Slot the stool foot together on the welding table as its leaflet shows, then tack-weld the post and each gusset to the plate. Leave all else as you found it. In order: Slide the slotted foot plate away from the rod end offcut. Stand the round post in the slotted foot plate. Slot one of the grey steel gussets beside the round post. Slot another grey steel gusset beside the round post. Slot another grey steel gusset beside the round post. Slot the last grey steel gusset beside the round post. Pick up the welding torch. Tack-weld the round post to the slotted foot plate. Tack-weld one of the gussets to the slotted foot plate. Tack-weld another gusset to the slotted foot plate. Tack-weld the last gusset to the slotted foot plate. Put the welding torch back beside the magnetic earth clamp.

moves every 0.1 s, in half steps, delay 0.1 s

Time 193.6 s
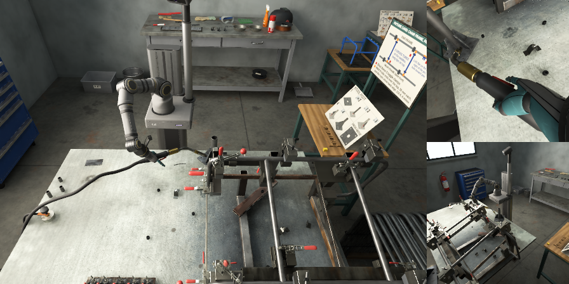C541 R421771528505555583556568452012t517552594i522619583m505533574e387679560

R522502511
R515500511496502501500
hold
hold
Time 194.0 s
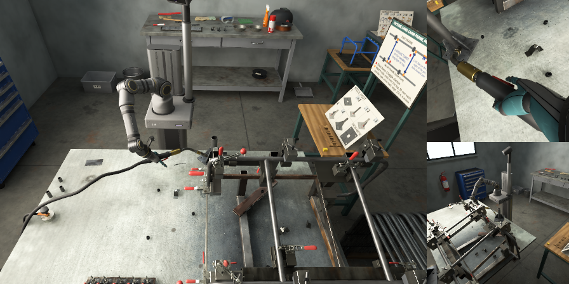C541 R424772529506555583555568451012t517552594i522619583m505533574e388679560

hold
R510502514
R511508518497500503500
R514512521
R514514521
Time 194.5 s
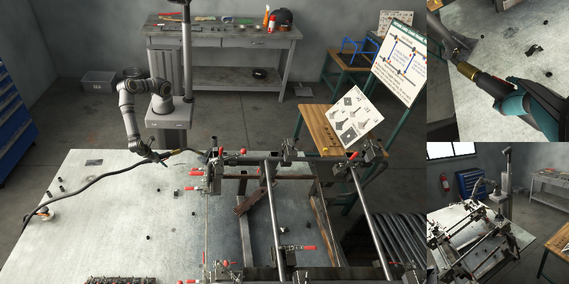C541 R424772529506555583555568451012t517552594i522619583m505533574e388679560

R513510519495500503500
R510506516
R509502511494500505500
R508500509496500507500
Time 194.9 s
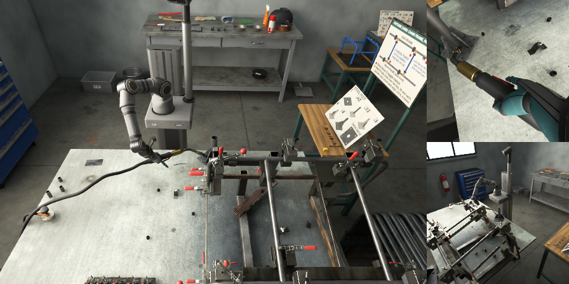C541 R425775531505556583555568451012t517552594i522619583m505533574e388679559

R508498509496500507500
R507496511496500507500
R507496511494502506500
hold
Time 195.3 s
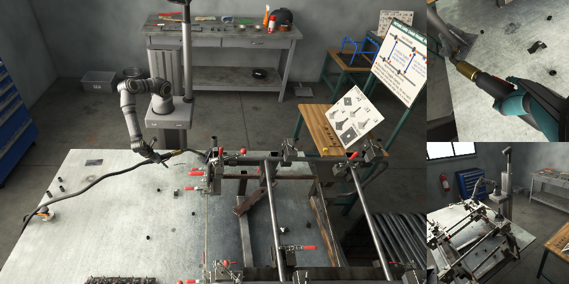C541 R425775531503557582553569451012t517552594i522619583m505533574e389678559

hold
hold
hold
R508496509498500501500t497515489i498491508
Ri497493507
